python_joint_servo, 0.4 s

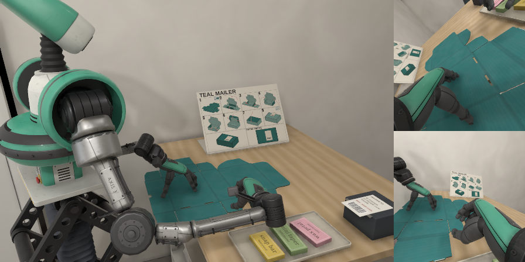R joints 1 29 27 85 100 -94 -53, 385 -334 87, -5 68 -73, 70 54 46, 26, tips 15 26 124, 21 68 126, 4 68 125, -13 68 122, -28 70 109. L joints 14 9 -60 112 -11 -83 45, 337 -89 22, -1 -1 -100, -96 29 1, 96, tips 15 13 123, 21 -105 124, 4 -106 125, -13 -107 121, -28 -103 103. Torso joints 317. Base. Camera -180 -964 624, 54 77 -35, 81 -59 -5
right.servo_j([0.009, 0.508, 0.465, 1.477, 1.741, -1.633, -0.933])
right.gripper.move(0.026)
right.move_thumb(0.015, 0.026, 0.124)
right.move_index(0.021, 0.068, 0.126)
right.move_middle(0.004, 0.068, 0.125)
right.move_ring(-0.013, 0.068, 0.122)
right.move_little(-0.028, 0.070, 0.109)
left.servo_j([0.252, 0.156, -1.041, 1.955, -0.185, -1.450, 0.782])
left.gripper.move(0.096)
left.move_thumb(0.015, 0.013, 0.123)
left.move_index(0.021, -0.105, 0.124)
left.move_middle(0.004, -0.106, 0.125)
left.move_ring(-0.013, -0.107, 0.121)
left.move_little(-0.028, -0.103, 0.103)
torso.move(0.317)
base.move(0.000, 0.000, 0.000)

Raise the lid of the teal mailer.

right.move_middle(0.004, 0.067, 0.125)
left.servo_j([0.192, 0.238, -1.102, 1.992, -0.365, -1.284, 0.888])
left.move_index(0.021, -0.106, 0.125)
left.move_middle(0.004, -0.107, 0.125)
left.move_ring(-0.012, -0.106, 0.121)
left.move_little(-0.028, -0.105, 0.102)
